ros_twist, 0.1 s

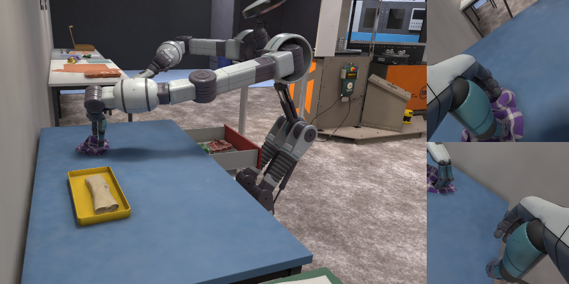R 721 -216 996, 15 0 -99, 99 0 15, 50, tips 21 23 153, 30 93 154, 6 94 154. L 946 79 877, -1 -1 -100, -4 100 -1, 52, tips 21 -22 154, 30 -94 155, 6 -94 154. Base. Camera 1069 1715 1433, -36 -87 -33, -93 37 4

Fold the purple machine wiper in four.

right_twist: {linear: {x: 0.000, y: 0.000, z: 0.000}, angular: {x: 0.00, y: 0.00, z: 0.00}}
right_gripper: {position: 0.050}
right_thumb: {thumb_x: 0.000, thumb_y: 0.000, thumb_z: 0.000}
right_index: {index_x: 0.000, index_y: 0.000, index_z: 0.000}
right_middle: {middle_x: 0.000, middle_y: 0.000, middle_z: 0.000}
left_twist: {linear: {x: 0.000, y: 0.000, z: 0.000}, angular: {x: 0.00, y: 0.00, z: 0.00}}
left_gripper: {position: 0.052}
left_thumb: {thumb_x: 0.000, thumb_y: 0.000, thumb_z: 0.000}
left_index: {index_x: 0.000, index_y: 0.000, index_z: 0.000}
left_middle: {middle_x: 0.000, middle_y: 0.000, middle_z: 0.000}
cmd_vel: {linear: {x: 0.000, y: 0.000}, angular: {z: 0.00}}
